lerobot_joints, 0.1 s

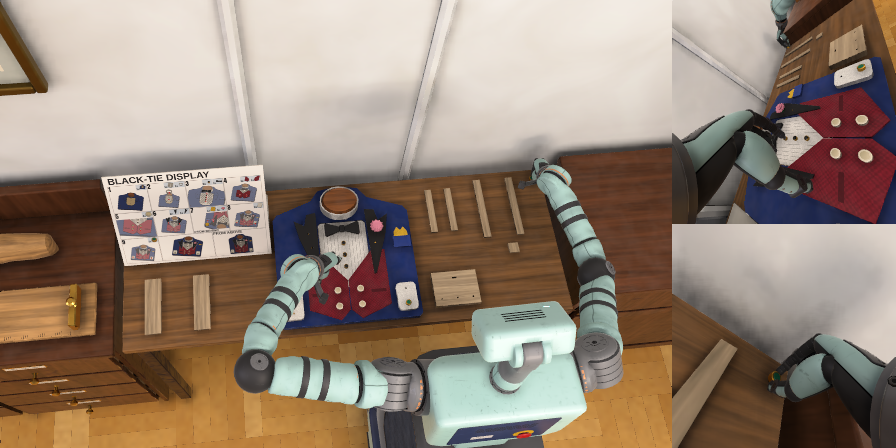R joints 56 34 -29 52 48 -68 52, 687 -324 883, 3 -1 -100, 97 -26 3, 4, tips 13 28 105, 13 52 106, 5 37 58. L joints 39 105 -48 121 122 -41 -14, 398 339 1001, 0 0 -100, -70 71 0, 44, tips 13 -1 104, 13 -78 105, 5 -36 62. Torso joints 281. Base. Camera -231 443 2761, 40 -7 -91, -11 -99 3
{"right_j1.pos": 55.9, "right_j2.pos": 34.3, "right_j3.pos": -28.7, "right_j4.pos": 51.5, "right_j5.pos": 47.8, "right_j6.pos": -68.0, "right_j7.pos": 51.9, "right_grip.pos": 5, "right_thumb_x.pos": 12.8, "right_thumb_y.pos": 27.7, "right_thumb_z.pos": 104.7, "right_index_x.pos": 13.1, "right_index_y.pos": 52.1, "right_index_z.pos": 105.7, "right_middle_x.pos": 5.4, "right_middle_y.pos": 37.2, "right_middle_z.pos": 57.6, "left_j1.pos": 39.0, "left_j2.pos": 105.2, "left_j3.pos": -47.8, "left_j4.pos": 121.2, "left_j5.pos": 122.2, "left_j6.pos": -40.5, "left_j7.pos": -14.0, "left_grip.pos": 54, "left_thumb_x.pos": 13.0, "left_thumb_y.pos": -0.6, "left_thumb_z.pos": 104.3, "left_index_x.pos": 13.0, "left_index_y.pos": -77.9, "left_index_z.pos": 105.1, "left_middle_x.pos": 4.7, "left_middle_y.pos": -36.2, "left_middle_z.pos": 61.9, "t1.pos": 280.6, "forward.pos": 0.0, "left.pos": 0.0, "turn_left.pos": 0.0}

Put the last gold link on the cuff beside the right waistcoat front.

{"right_j1.pos": 52.8, "right_j2.pos": 35.9, "right_j3.pos": -27.9, "right_j4.pos": 60.4, "right_j5.pos": 50.3, "right_j6.pos": -72.3, "right_j7.pos": 52.4, "right_grip.pos": 0, "right_thumb_x.pos": 13.7, "right_thumb_y.pos": 32.6, "right_thumb_z.pos": 103.3, "right_index_x.pos": 13.9, "right_index_y.pos": 46.1, "right_index_z.pos": 104.1, "right_middle_x.pos": 5.3, "right_middle_y.pos": 37.1, "right_middle_z.pos": 56.7, "left_j1.pos": 39.0, "left_j2.pos": 105.2, "left_j3.pos": -47.8, "left_j4.pos": 121.3, "left_j5.pos": 122.2, "left_j6.pos": -40.5, "left_j7.pos": -14.0, "left_grip.pos": 55, "left_thumb_x.pos": 13.0, "left_thumb_y.pos": -1.1, "left_thumb_z.pos": 104.3, "left_index_x.pos": 13.0, "left_index_y.pos": -78.1, "left_index_z.pos": 105.1, "left_middle_x.pos": 4.7, "left_middle_y.pos": -36.2, "left_middle_z.pos": 62.0, "t1.pos": 280.6, "forward.pos": 0.0, "left.pos": -0.1, "turn_left.pos": 0.0}
